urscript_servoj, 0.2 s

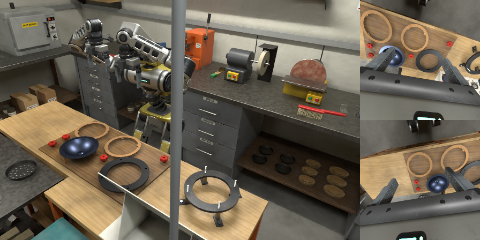R joints 133 27 -81 90 -48 115 -105, 327 -99 367, 0 0 -100, 0 100 0, 110. L joints 133 32 -89 84 -53 115 -118, 377 144 360, 0 0 -100, 0 100 0, 110. Torso joints 380. Base. Camera 1207 926 823, -74 -44 -51, -53 85 3
servoj([2.3178, 0.4788, -1.4123, 1.5698, -0.8421, 2.0101, -1.8243]) # right
rq_move(0) # right
servoj([2.3275, 0.5510, -1.5540, 1.4725, -0.9234, 2.0112, -2.0629]) # left
rq_move(0) # left
set_torso([0.380])
set_base([0.000, 0.000, 0.0000])

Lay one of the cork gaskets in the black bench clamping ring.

servoj([2.3316, 0.5605, -1.5741, 1.4892, -0.9201, 1.9927, -2.0637]) # left
set_base([0.000, 0.000, -0.0001])
